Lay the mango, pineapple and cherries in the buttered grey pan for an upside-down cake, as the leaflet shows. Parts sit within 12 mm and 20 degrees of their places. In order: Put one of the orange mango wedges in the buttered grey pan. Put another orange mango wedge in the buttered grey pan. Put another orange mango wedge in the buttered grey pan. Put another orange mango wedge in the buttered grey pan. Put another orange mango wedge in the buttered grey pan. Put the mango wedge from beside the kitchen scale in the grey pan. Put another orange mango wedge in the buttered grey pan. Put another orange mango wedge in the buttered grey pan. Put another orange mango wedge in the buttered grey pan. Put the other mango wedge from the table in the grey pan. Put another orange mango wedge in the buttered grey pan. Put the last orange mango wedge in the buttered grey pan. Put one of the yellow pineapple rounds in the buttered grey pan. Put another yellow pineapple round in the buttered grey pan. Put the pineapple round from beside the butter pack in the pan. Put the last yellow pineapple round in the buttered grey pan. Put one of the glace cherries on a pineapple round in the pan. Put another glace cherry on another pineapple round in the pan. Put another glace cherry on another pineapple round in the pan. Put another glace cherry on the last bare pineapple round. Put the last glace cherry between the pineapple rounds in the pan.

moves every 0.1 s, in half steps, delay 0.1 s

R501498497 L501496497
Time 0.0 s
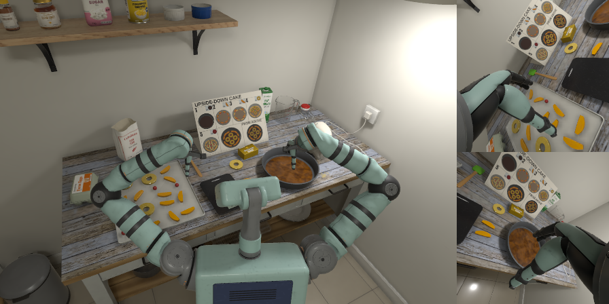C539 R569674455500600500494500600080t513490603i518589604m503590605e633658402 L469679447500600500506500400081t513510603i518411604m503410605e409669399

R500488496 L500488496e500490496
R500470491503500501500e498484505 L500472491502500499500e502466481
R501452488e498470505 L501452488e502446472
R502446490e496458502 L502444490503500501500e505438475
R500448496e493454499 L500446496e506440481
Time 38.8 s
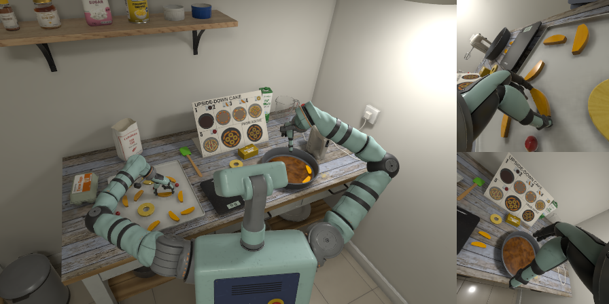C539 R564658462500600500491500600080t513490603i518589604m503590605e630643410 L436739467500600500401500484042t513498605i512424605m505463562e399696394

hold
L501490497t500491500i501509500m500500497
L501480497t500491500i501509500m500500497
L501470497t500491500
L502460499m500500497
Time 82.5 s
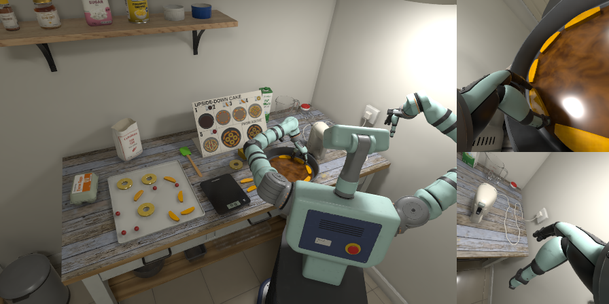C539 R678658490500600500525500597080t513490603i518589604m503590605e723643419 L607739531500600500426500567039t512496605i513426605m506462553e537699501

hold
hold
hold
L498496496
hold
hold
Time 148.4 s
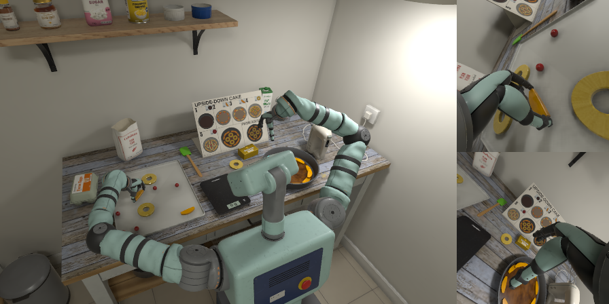C539 R545658477500600500459500591080t513490603i518589604m503590605e624643450 L408739463500600500467500406042t513498604i513423606m506463562e412688371

Lt500494500i500504500m500500499
Lt500492501i500507501m500500497
hold
L502488499t500492500i500509500m500500497
L502478499m500500497
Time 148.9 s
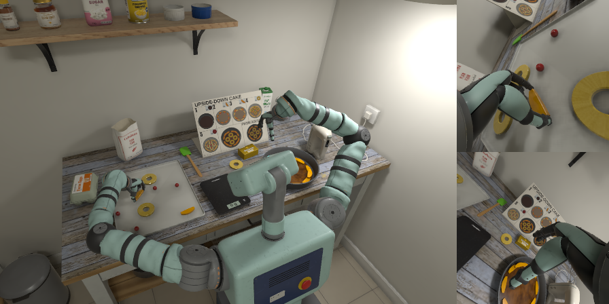C539 R545658477500600500459500591080t513490603i518589604m503590605e624643450 L408739463500600500467500406039t513496605i513424606m506463559e412687371

L503464496
L504450496500502500500i501507500m500500497
L513434487500506500500e500468496
L529424474500512500500
L552432461500522500500m500500498
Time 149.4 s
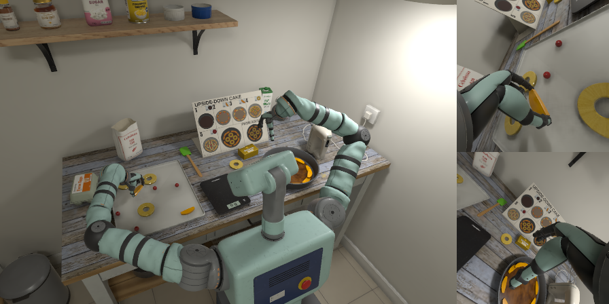C539 R545658477500600500459501591080t513490603i518589604m503590605e624643450 L410726462500600500464500407039t512496605i513425605m506463555e411680368

L571448453500532500500
L582466459500538500500
L585482469497538499500t501492500m500499499
L587492486497538499500
L589498500499538498500
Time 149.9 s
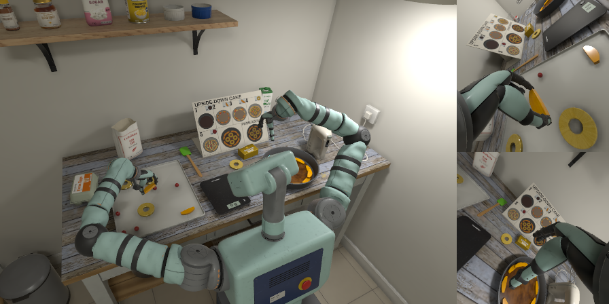C539 R545658477500600500459500591080t513490603i518589604m503590605e624643450 L429717452499600500437500422039t513495605i513425605m506463553e411677363

L592500514499538498500e511508553
L587502526499538498500e516510563
L576506531499532498500
L560510530500524500500
L536506518500514500500
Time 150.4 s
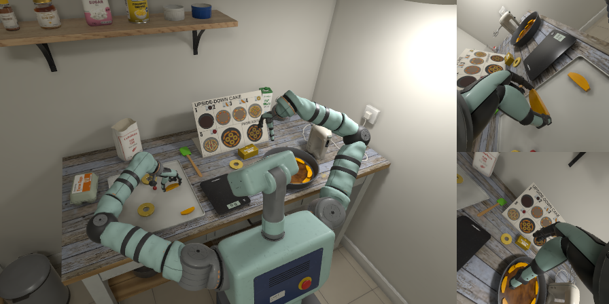C539 R546658477500600500459500591080t513490603i518589604m503590605e624643450 L452718458500600500415500447039t513495605i513425605m506462553e415680378

L511500504
L501498497502500499500
hold
hold
B503495493
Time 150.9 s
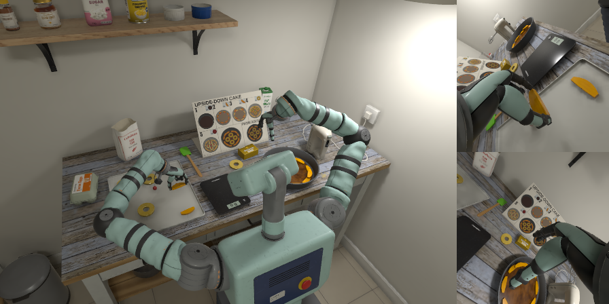C539 R546658477500600500459500591080t513490603i518589604m503590605e624643450 L455719459500600500413500450039t513495605i513425605m506462553e416680380

B508484481
B513473469
B517464457
B521455447
B524449440
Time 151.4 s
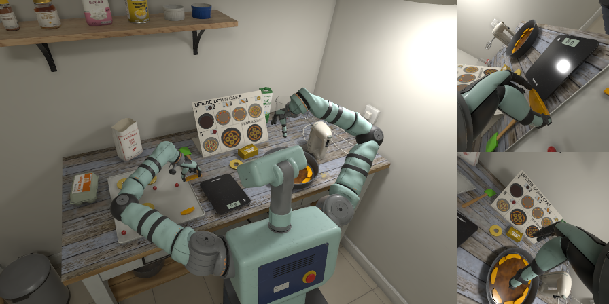C539 R569658488500600500470501595080t513490603i518589604m503590605e649643452 L477719481500600500408500460039t513495605i513425605m506462553e433681411

B525445435
B525443433
L502494495 B525443434
B524446436
B522452442
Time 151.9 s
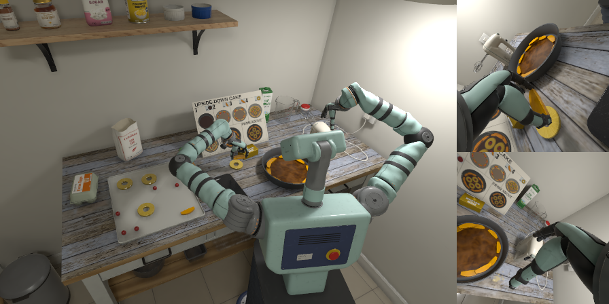C539 R627658502500600499494501600080t513490603i518589604m503590605e695643447 L536719518500600500401500484039t513495605i513425605m506462553e475680461

B519459451
B515468462
B510479475
B505490488
hold
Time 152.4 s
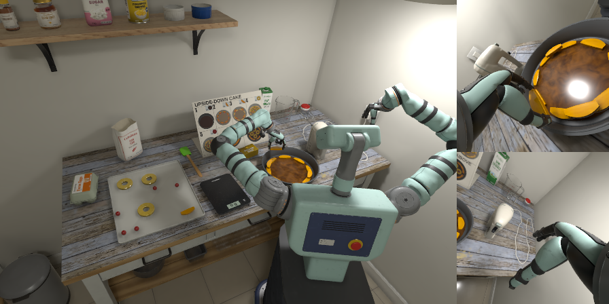C539 R663658503499600499509501600080t513490603i518589604m503590605e717642441 L575719532499600500400499499039t513495605i513425605m506462553e501680481

hold
hold
hold
hold
hold
